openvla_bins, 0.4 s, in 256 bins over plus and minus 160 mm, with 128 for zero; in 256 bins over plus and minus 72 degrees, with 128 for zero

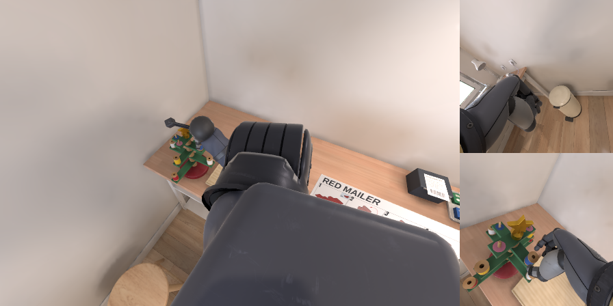R -124 -43 737, -20 59 78, 11 -78 61, 22, tips 15 21 124, 16 73 126, 6 44 74, -10 40 65, -21 39 58. L -405 701 299, -25 62 74, 96 8 27, 0, tips 21 -44 80, 18 -48 125, 6 -43 74, -10 -40 66, -22 -39 60. Base. Head -71 52. Camera 785, 0 -61 -79

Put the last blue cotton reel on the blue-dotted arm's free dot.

158 115 128 128 126 125 58 128 128 128 128 128 128 128 128 128 128 128 128 128 128 128 128 128 128 128 128 128 0 128 128 128 128 128 128 128 128 128 128 128 128 128 128 128 128 128 128 128 128
